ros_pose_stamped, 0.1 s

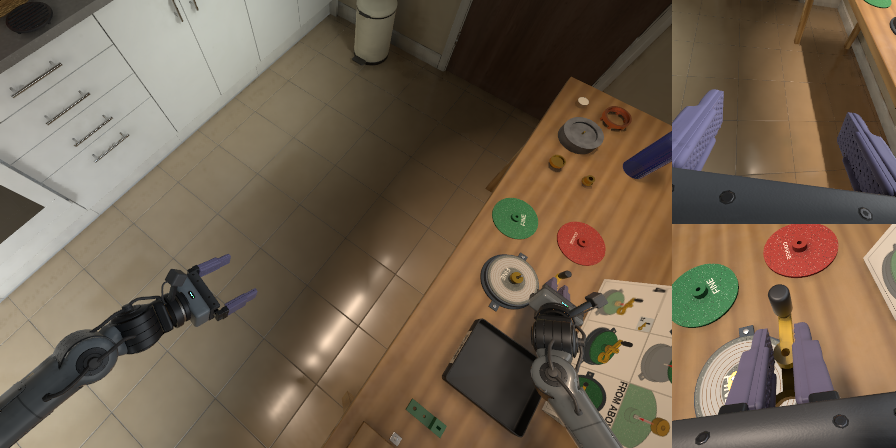R 295 -567 132, 52 -62 -59, -76 -65 0, 19. L 395 191 219, 47 -73 -50, -83 -56 4, 94. Camera 216 -7 930, 37 -5 -93, -12 -99 0
right_pose: {position: {x: 0.2950, y: -0.5669, z: 0.1318}, orientation: {x: 0.808, y: -0.375, z: 0.413, w: 0.190}}
right_gripper: {position: 0.0188}
left_pose: {position: {x: 0.3953, y: 0.1915, z: 0.2193}, orientation: {x: 0.770, y: -0.397, z: 0.433, w: 0.250}}
left_gripper: {position: 0.0940}

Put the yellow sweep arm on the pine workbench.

right_pose: {position: {x: 0.2613, y: -0.5959, z: 0.1129}, orientation: {x: 0.790, y: -0.410, z: 0.404, w: 0.212}}
right_gripper: {position: 0.0005}
left_pose: {position: {x: 0.3955, y: 0.1920, z: 0.2195}, orientation: {x: 0.770, y: -0.397, z: 0.433, w: 0.249}}
